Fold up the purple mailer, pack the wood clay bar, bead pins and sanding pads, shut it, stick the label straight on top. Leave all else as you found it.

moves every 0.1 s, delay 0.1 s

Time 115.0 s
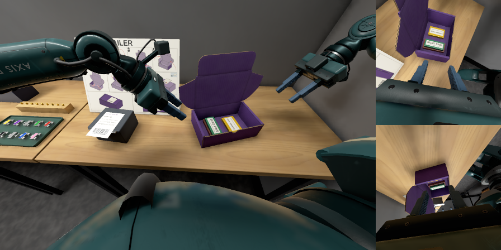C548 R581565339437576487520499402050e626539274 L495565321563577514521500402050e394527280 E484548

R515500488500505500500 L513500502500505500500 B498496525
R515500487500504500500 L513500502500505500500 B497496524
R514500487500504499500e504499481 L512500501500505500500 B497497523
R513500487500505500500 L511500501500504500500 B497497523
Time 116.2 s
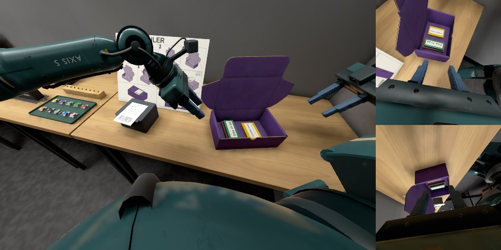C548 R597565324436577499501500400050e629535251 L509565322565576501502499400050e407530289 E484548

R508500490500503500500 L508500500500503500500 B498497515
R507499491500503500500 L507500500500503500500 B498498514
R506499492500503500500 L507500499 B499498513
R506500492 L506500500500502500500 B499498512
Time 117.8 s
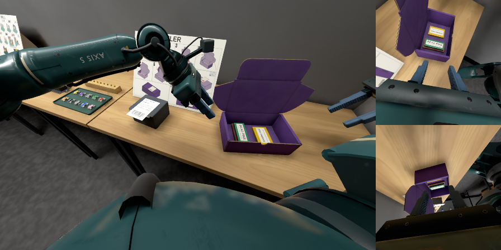C548 R603565315436576505492500400050e628534239 L516565322564576495493500400050e413531293 E484548

R490507505 L502487504500500496486
R480515511 L505474509499500491500
R470522516500499500500 L508462514498499487500
R467527518 L512456518498499485500
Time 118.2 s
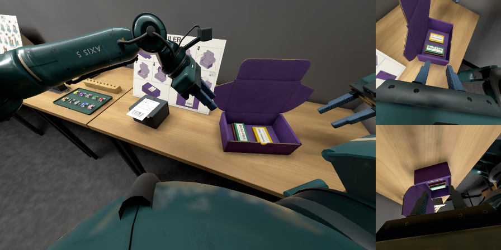C548 R596570319436576505492499400050e628535242 L518555325572569494493499400036e414532293 E484548

R472533514501499500500 L519456522498499484500
R482535508501499500500 L525463527498499483500
R491528503 L533474530498499483500
R496518501 L536483531498499485500
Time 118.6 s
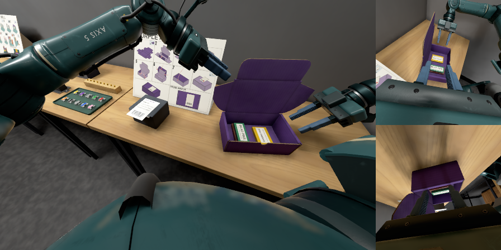C548 R587583323436576504493500400050e629535246 L528539336587550493494497400036e424535296 E484548

R499513500 L532490526499499490500
R500514500 L524495520500500495500
R500515500 L514499512500500498500
L507501506
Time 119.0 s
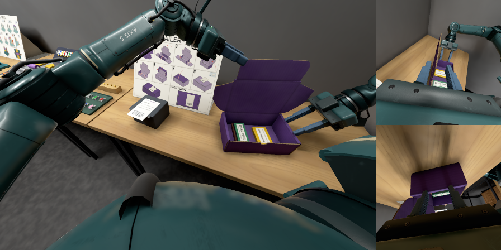C548 R587584324434575505493501400049e629536247 L539536344591541492493497400036e438537299 E484548

hold
hold
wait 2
L502501503
L503502504
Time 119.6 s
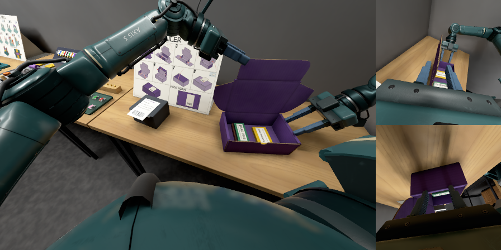C548 R587584324434575505493501400049e629536247 L539536345591541493494497400036e438537299 E484548

hold
hold
L503502502
L510505501
L518509501500500500486
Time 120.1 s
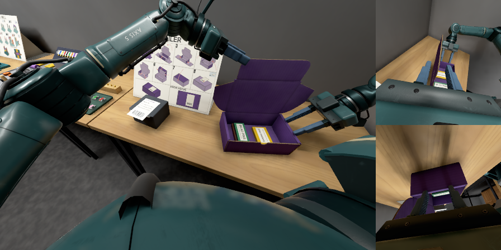C548 R587584324434575505493501400049e629536247 L540537345591541493494497400036e440537299 E484548

L524511500
L526512500
L525512500
L522511501
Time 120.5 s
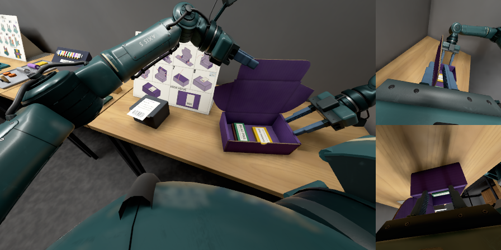C548 R587584324434575505493501400049e629536247 L550541344591540493493497400022e448539299 E484548

L513507502
L506503502
hold
L501501502500500500478
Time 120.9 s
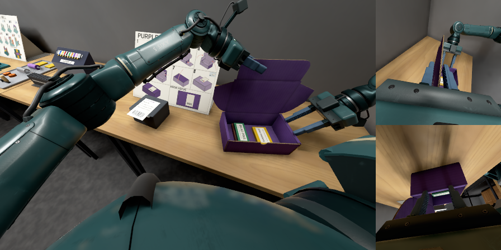C548 R587584324434575505493501400049e629536247 L554543344591540493493497400022e451539299 E484548

hold
hold
hold
L501501501501499500500
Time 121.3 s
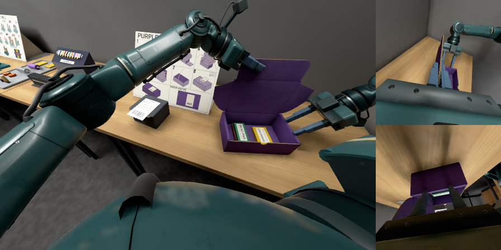C548 R587584324434575505493501400049e629536247 L554543344591540493493498400003e451539299 E484548

L501501499508499500500
L501502498516499500500
L501502497519499499500
L501502497520499499500
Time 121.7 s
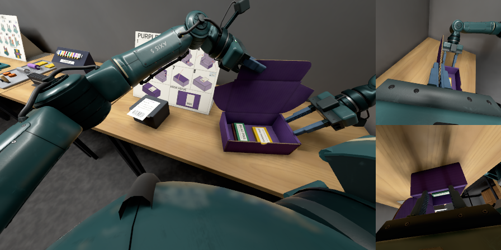C548 R587584324434575505493501400049e629536247 L554543342592540499493513401003e445540299 E484548

L501503497521499500500
L501503497521499500500
L501504498521499499500
L501504498521499499500
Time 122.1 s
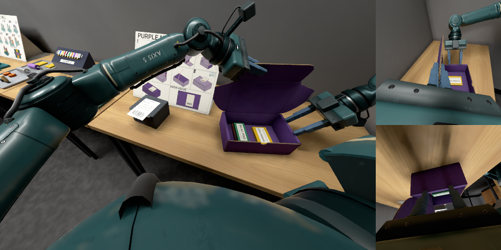C548 R587584324434575505493501400049e629536247 L554543339592537510494540409003e438541299 E484548

L501505498521499500500
L501505498521499500500e488491499
Re500500501 L501506499521499499500e489490499
L501506499521499499500e492487499
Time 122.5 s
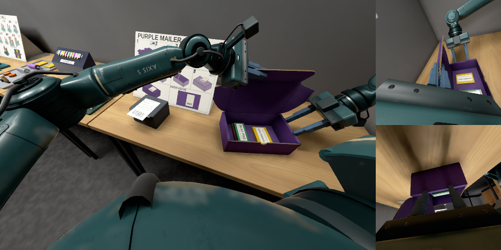C548 R587585324434575505493501400049e629536247 L553546337593530520495565424003e433540299 E484548

L501506500520498500500e492486498
L501507500520498500500e496488499
L501507501520499499500
L502508502520499500500
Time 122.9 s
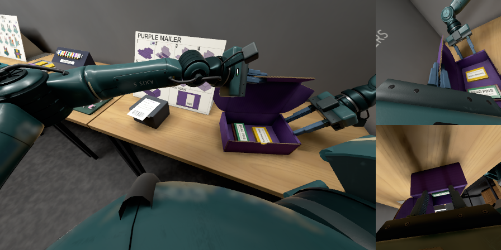C548 R587584324434575505493501400049e629536247 L553547335594521528496584447003e430537298 E484548

L502508502520499499500
L502509502520499499500
L502509502520499499500
L502509502519500499500
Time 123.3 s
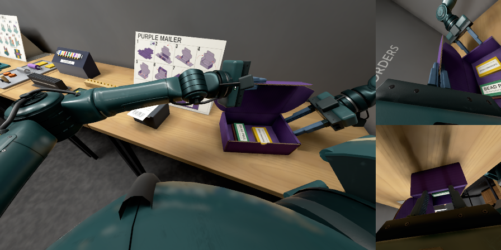C548 R587584324434575505493501400049e629536247 L553550334594511533498596473003e430554297 E484548

L502510503519500499500
L502510503519500499500
L502510503519500499500e505533491
L502511504519500499500e506532490
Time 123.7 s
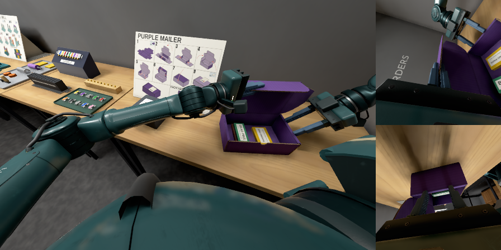C548 R587584324434575505493501400049e629536247 L553552334594499535500600502003e431567294 E484548

L502511505519500499500e506526491
L502511505519500500500e505520492
L502511505519500500500
L502510505518500500500
